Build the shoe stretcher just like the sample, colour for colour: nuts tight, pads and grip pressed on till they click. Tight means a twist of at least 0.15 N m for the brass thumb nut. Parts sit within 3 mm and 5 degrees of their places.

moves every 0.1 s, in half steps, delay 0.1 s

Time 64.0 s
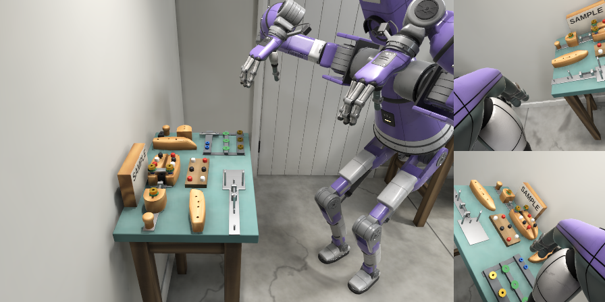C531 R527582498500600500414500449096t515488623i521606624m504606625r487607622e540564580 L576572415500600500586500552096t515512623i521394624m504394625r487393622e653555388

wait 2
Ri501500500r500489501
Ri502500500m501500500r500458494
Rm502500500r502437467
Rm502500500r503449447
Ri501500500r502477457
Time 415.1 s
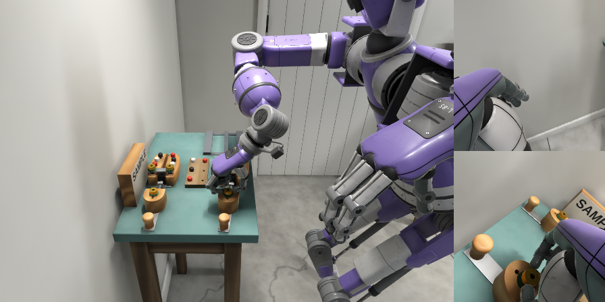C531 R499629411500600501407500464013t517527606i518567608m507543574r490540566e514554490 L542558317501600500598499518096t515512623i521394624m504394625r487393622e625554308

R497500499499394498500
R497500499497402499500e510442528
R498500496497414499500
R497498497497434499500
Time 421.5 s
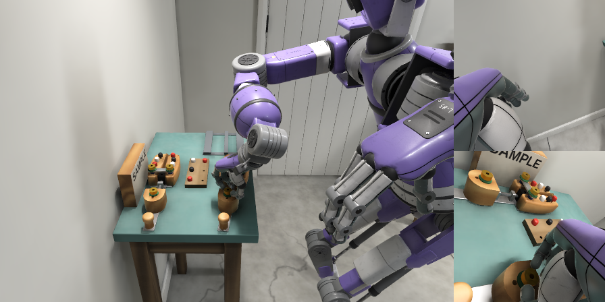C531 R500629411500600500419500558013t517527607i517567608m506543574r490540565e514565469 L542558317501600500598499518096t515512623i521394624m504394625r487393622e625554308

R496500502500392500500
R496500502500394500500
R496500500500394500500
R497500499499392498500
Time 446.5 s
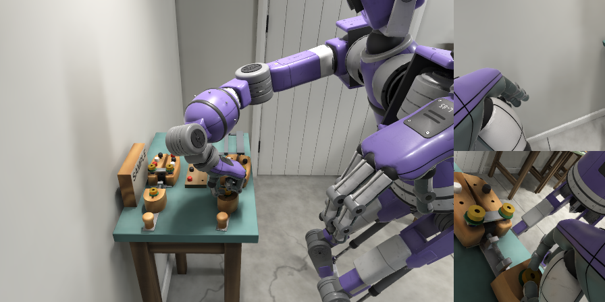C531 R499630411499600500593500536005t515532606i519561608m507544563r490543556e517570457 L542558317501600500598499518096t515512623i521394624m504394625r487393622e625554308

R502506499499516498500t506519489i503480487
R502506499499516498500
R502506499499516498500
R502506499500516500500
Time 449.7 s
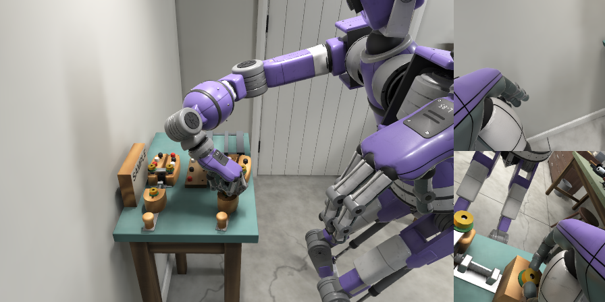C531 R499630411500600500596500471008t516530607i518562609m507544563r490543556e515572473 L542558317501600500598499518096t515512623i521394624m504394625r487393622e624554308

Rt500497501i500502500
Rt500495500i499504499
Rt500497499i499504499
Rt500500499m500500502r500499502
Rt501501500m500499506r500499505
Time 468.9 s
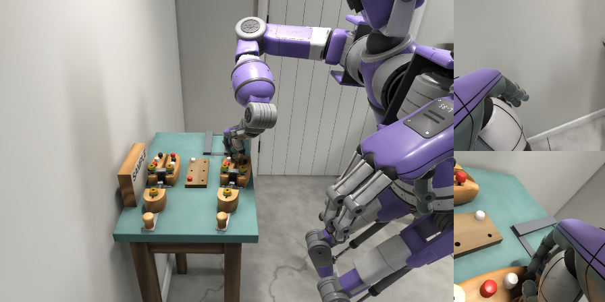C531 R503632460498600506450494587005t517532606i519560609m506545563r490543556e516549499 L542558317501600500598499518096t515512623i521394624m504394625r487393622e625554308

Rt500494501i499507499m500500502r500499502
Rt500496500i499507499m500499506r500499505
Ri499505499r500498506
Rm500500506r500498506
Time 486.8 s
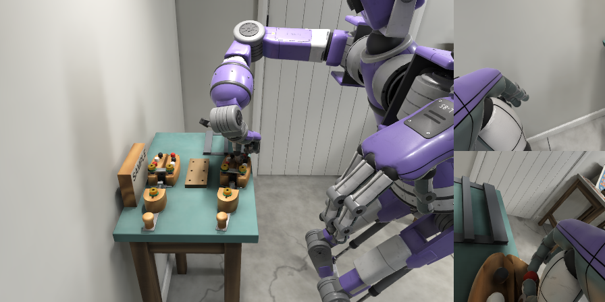C531 R513632458503600505561494579003t518534606i519559608m507545563r490543556e515550493 L543558317501600500598499518096t515512623i521394624m504394625r487393622e624554308

R500506500
R500502500
R499500498
hold
R499500498
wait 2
R500500500t502512494i502487492
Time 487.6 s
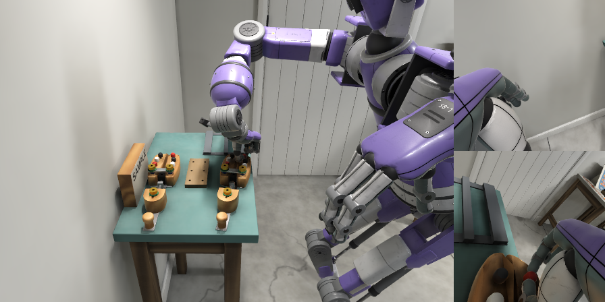C531 R513632458504600505561494579003t518534606i519559609m507545563r490543556e515550493 L542558317501600500598499518096t515512623i521394624m504394625r487393622e624554308

Rt500501499i500498499
Rt500499500i500501500
Rt500498500i500502500
Rt500497501i500502500
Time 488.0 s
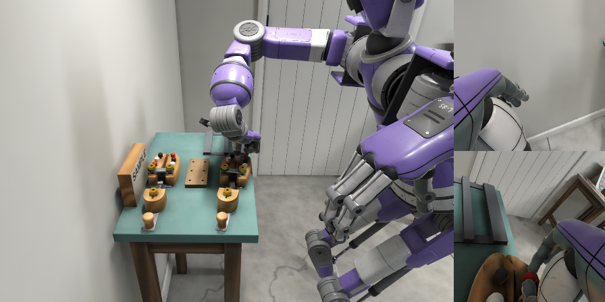C531 R513632458504600505561494579006t517532607i518561609m507545563r490543556e515550493 L542558317501600500598499518096t515512623i521394624m504394625r487393622e624554308

Rt500497501i500502500
Rt499492500i499509499m500499504r500499503
Rt499491500i499507499m500500506r500497506
Rt499492500m500500506r500497507
Rt500495500m500500506r500499506
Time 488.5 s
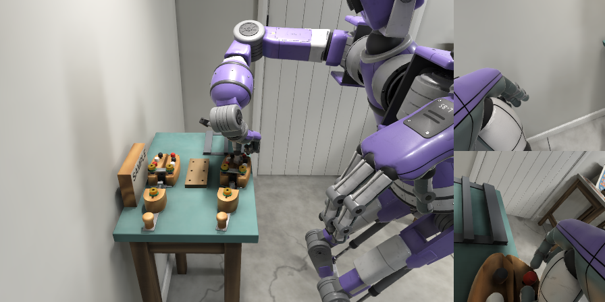C531 R513632458504600505561494579018t517524606i517568608m507544568r490540561e515550493 L542558317501600500598499518096t515512623i521394624m504394625r487393622e624554308

R500494500m500499505r500500504
R500482500t501499500i500499500m500499504r500500503
R500462500t500503500
R500440500t500505500
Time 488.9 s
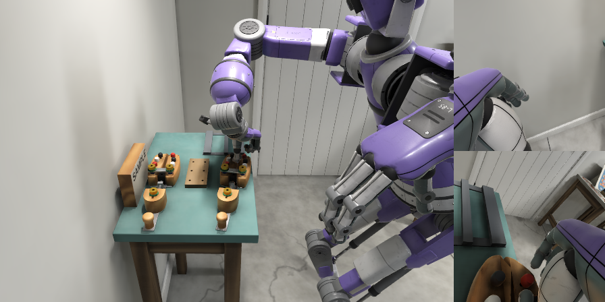C531 R513628458504600505561494579018t517522606i517568608m507543574r490540566e515548494 L542558317501600500598499518096t515512623i521394624m504394625r487393622e624554308

R495424509500494500500
R487416525499480498500e517428519
R477422544497464499500e526418530
R469440565496448500500e533436547
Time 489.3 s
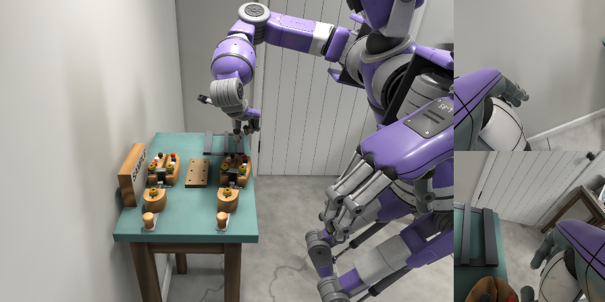C531 R510611463503600504549495587014t517526606i517567608m507543574r490540566e518534499 L542558317501600500598499518096t515512623i521394624m504394625r487393622e625554308

R462456579496436500500
R458464581496434502500
R459466578496436502500
R463468572498440501500
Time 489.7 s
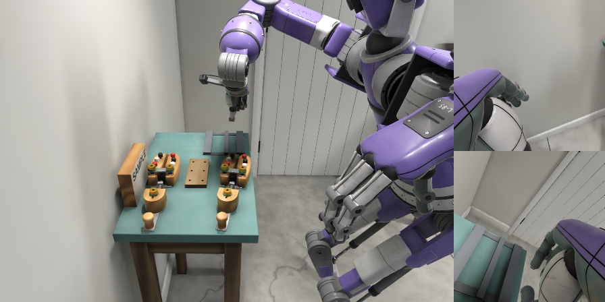C531 R502602479501600501504499600014t517526606i517567608m507543574r490540566e528527515 L542558317501600500598499518096t515512623i521394624m504394625r487393622e625554308

R470474563499448503500
R477482544499464503500
R486490528499478503500
R492496512
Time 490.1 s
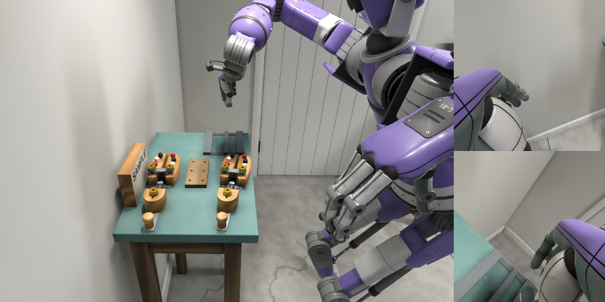C531 R497598489500600500475500597014t517526606i517567608m507543574r490540566e537526526 L542558317501600500598499518096t515512623i521394624m504394625r487393622e625554308

hold
hold
hold
R500500500
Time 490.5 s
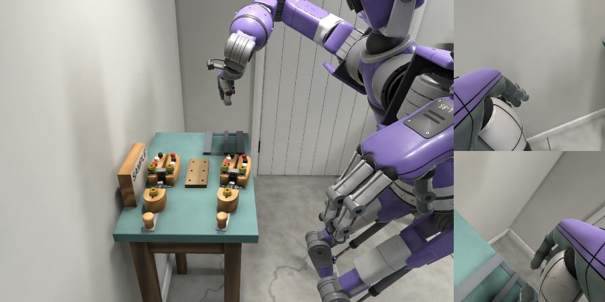C531 R496598490500600500475500597014t517526606i517567608m507543574r490540566e538526526 L542558317501600500598499518096t515512623i521394624m504394625r487393622e624554308

hold
hold
hold
hold
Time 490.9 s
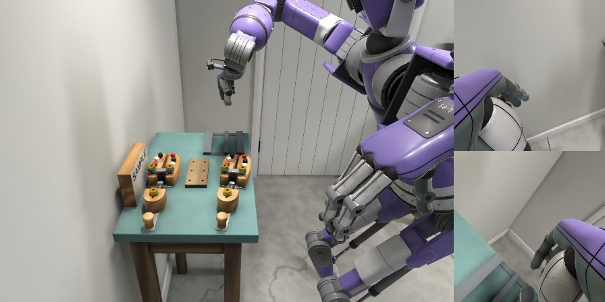C531 R496598490500600500475500597014t517526606i517567608m507543574r490540566e538526526 L542558317501600500598499518096t515512623i521394624m504394625r487393622e624554308

done
